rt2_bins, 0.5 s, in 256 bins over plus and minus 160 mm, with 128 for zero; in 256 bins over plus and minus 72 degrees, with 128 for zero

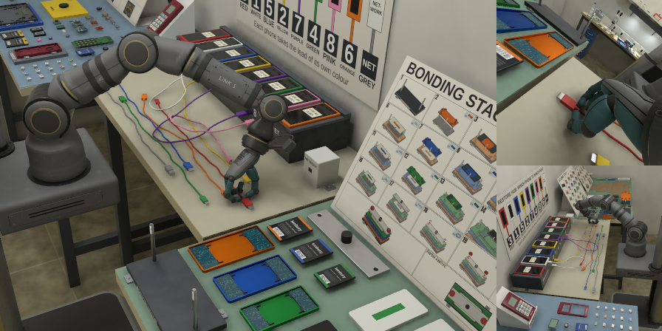R 389 -333 -2, 5 -20 -98, -100 0 -5, 5, tips 15 27 90, 15 52 91, 5 37 62. Base. Camera -144 -1317 802, 41 74 -54, 88 -47 2

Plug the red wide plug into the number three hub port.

0 128 128 128 128 128 128 255 128 131 128 128 126 129 128 128 128 128 128 128
